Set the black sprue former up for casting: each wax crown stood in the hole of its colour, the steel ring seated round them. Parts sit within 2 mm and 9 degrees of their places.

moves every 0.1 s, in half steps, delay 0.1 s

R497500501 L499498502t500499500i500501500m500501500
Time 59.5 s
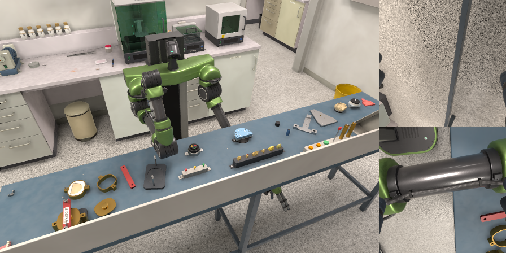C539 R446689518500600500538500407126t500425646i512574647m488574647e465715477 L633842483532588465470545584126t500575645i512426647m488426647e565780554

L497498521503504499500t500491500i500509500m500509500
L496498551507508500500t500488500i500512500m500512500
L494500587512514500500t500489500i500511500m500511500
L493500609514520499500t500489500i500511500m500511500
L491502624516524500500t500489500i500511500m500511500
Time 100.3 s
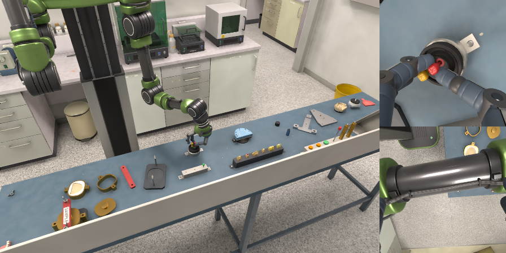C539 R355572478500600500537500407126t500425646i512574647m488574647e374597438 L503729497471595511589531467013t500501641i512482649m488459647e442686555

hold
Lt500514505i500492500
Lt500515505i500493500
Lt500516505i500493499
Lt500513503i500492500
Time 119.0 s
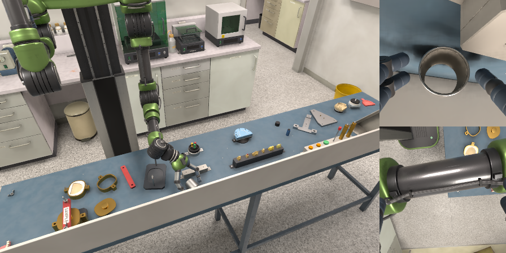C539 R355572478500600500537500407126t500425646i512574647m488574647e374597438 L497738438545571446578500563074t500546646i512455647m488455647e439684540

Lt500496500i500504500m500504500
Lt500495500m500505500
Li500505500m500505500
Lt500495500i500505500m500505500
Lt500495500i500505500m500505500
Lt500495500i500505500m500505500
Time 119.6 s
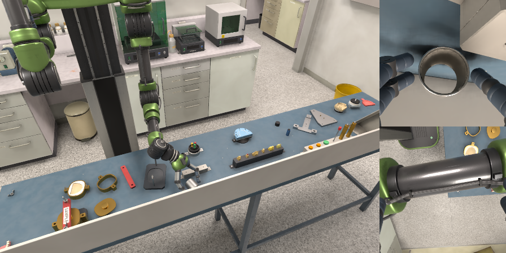C539 R355572478500600500537500407126t500425646i512574647m488574647e374597438 L497738438545571446578500563064t500541646i512460647m488460647e439684540

Lt500495500i500505500m500505500
Lt500495500i500505500m500505500
Lt500495500i500505500m500505500
Lt500495500i500506500m500505500
Lt500494500i500506500m500505500
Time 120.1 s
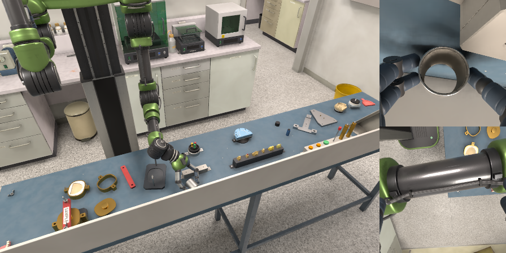C539 R355572478500600500537500407126t500425646i512574647m488574647e374597438 L497738438545571446578500563048t500532646i512468647m488468647e439684540

Lt500499500i500506500m500501500
Lt500497499i500502499m500502499
Lt500491497i500506498m500507498
Lt500484495i500510497m500511497
Lt500484495i500512497m500513497
L499492502t500485496
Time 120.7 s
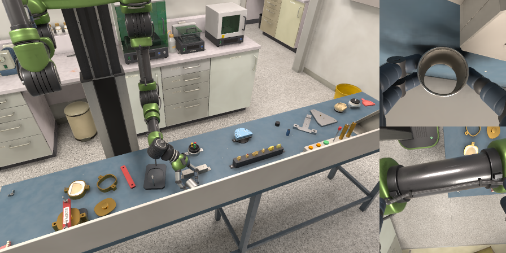C539 R355572478500600500537500407126t500425646i512574647m488574647e374597438 L497738438545571446578500563042t500530645i512471647m488469646e439684540

L497466505i500513497
L496440511500502500500
L493438517513504498500
L491454520529508498500
L489470524539510500500
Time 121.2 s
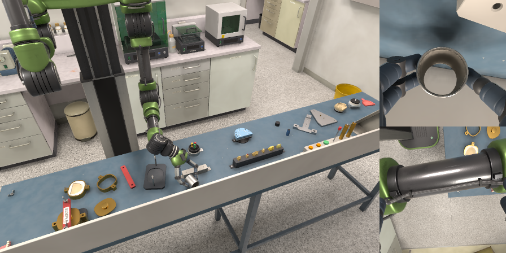C539 R355572478500600500537500407126t500425646i512574647m488574647e374597438 L497732439544571446578499563042t500529645i512471647m488469646e439684542

L488478525544512500500
L486480529544512500500
L485482530546512501500
L486482533545514503500
L486484533544514504500
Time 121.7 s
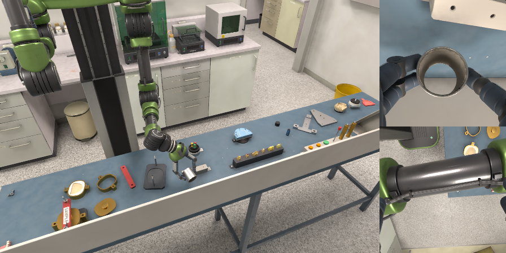C539 R355572478500600500537500407126t500425646i512574647m488574647e374597438 L494726445540586469583480551042t500529645i512471647m488469646e439684539

L486484533544514504500
L484488532543514506500
L484490532544516507500
L485492530543516509500
L487494531543516509500
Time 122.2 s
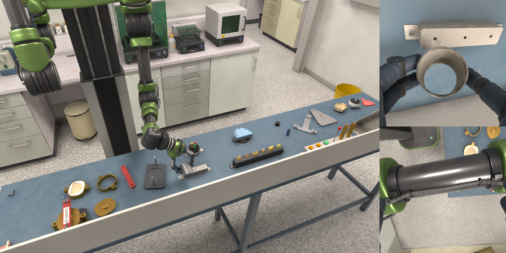C539 R355572478500600500537500407126t500425646i512574647m488574647e374597438 L490723453535594495589469533042t500529645i512471647m488469646e439682535

L487498531542514511500
L486500533541514512500
L485502530541514512500
L484504532540516514500
L486508533542516515500
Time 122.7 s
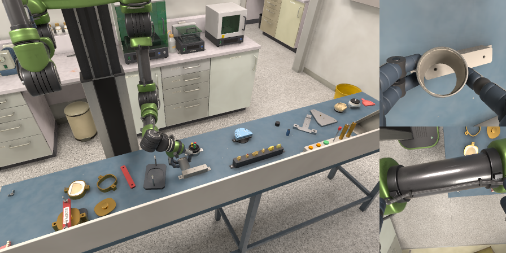C539 R355572478500600500537500407126t500425646i512574647m488574647e374597438 L487723460528593522594469511042t500529645i512471647m488469646e439681531

L486510533541514517500
L487510531541514517500
L485512530540512518500
L485512530539512520500
L486512529537512519500
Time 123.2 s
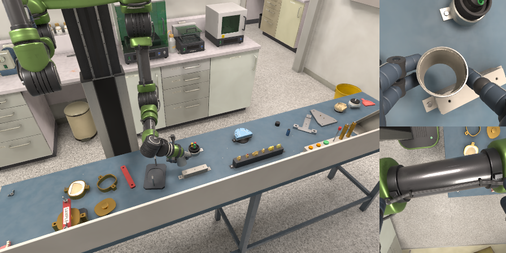C539 R355572478500600500537500407126t500425646i512574647m488574647e374597438 L484725467520585549598481492042t500529645i512471647m488469646e440680527

L490512526536512518500
L489520524529510517500
L491526520523506513500
L493536517
L496540511505502503500
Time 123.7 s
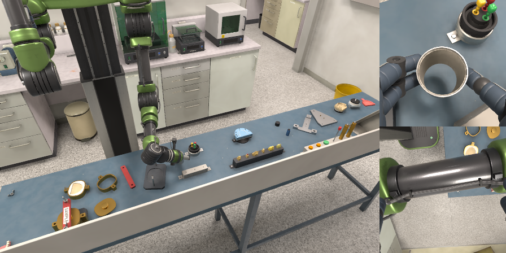C539 R355572478500600500537500407126t500425646i512574647m488574647e374597438 L481729473514572568598498481042t500529645i512471647m488469646e441678524

L499530506
L499514502
hold
L499500502
hold
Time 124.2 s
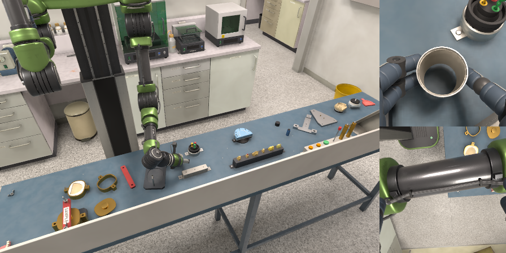C539 R355572478500600500537500407126t500425646i512574647m488574647e374597438 L480735474514571569598500481042t500529645i512471647m488469646e441678523

hold
L499502502
L499506502
L499508502
L499510502
L499510502
L499498502
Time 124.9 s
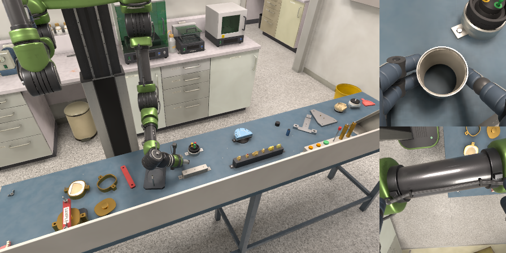C539 R355572478500600500537500407126t500425646i512574647m488574647e374597438 L480736474514571569598500481042t500529645i512471647m488469646e441677522

hold
L500498504
hold
hold
hold
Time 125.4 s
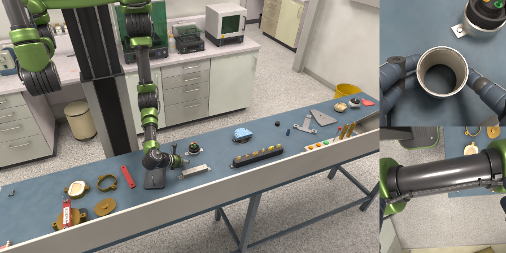C539 R355572478500600500537500407126t500425646i512574647m488574647e374597438 L480736474514571569598500481042t500529645i512471647m488470646e441677522

L500498504500498500500t500488497i500511497m500511497
Lt500495499i500505499m500505499
L499498502500496500500t500501500i500499500m500499500
L500500500t500502500i500498500m500498500
L500500500500496500500t500503500i500497500m500497500
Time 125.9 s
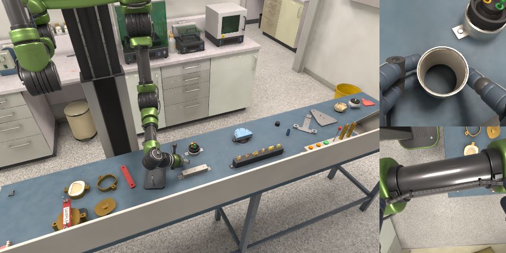C539 R355572478500600500537500407126t500425646i512574647m488574647e374597438 L480736475513571569598500482044t500530645i512470647m488469646e441677522

L501498503497496501500t500503500i500496500m500496500
L501496503490496501500t500509500i500490500m500491500
L500494504478496501500m500493500
L499494506467496502500t500507501i500494500
L500494507460496502500
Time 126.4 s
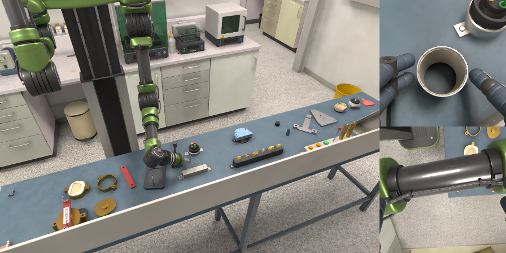C539 R355572478500600500537500407126t500425646i512574647m488574647e374597438 L480736474511574566599500485060t500539645i512462647m488461646e441678524

L500494507456496505500
L500494507456494505500
L500494507456494505500
L501494505456494505500
L501494505458494506500
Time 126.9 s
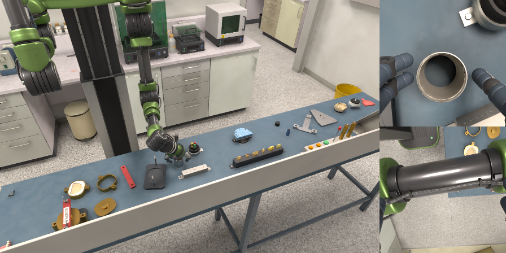C539 R355572478500600500537500407126t500425646i512574647m488574647e374597438 L481735475506593535599498490065t500542646i512460647m488460646e439684540

L500496507459494507500
L500496507463494504500
L499496506467496504500
L500496504475496504500
L498498503479496504500
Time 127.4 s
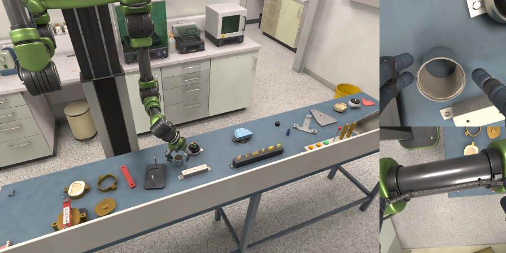C539 R355572478500600500537500407126t500425646i512574647m488574647e374597438 L481735475501600507600499494066t500542646i512460647m488460646e437686553

L499498502487498502500
hold
hold
hold
Lt500495500i500505500m500505500
hold
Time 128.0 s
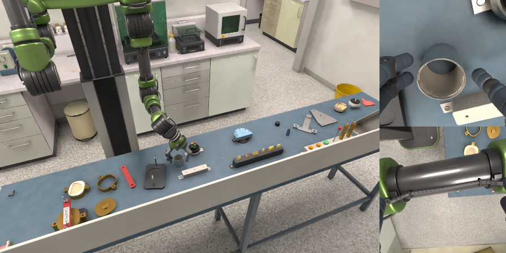C539 R355572478500600500537500407126t500425646i512574647m488574647e374597438 L481735475500600500600500495065t500542646i512460647m488460646e436687558

Lt500495500i500505500m500505500
Lt500495500i500505500m500505500
Lt500495500i500505500m500505500
Lt500495500i500505500m500505500
Lt500494500i500505500m500505500
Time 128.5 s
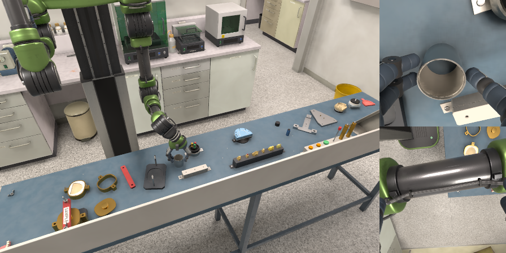C539 R355572478500600500537500407126t500425646i512574647m488574647e374597438 L481735475500600500600500495050t500534646i512467647m488467646e436687558

Lt500494500i500505500m500505500
Lt500497500i500505500m500505500
Lt500494498i500505499
Lt500482494i500513496m500512497
Lt500472489i500520493m500519494
L501482503t500471489i500523493m500522493
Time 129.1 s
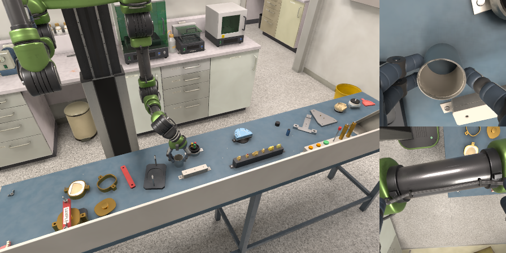C539 R355572478500600500537500407126t500425646i512574647m488574647e374597438 L481735475500600500600500495042t500529645i512471647m488471647e436687558

L501450503t500472489i500524492m500523492
L501414503
L501386503
L514384520500496500500m500523493
L539400545500490500500
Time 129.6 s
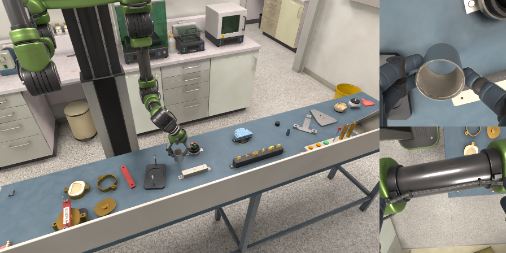C539 R355572478500600500537500407126t500425646i512574647m488574647e374597438 L481722475500600500600500495040t500528645i512471646m488471646e436687556

L560434572500484500500
L574466588500480500500
L575494589502480501500
L569512581503482499500
L550526561501486498500
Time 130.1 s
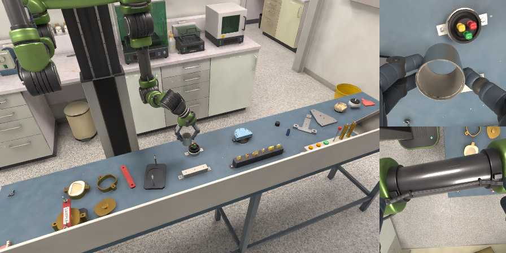C539 R355572478500600500537500407126t500425646i512574647m488574647e374597438 L492708487499600499600501505040t500528645i512471646m488471646e437687558

L530538536
L511536518
L503522506
hold
L499500502
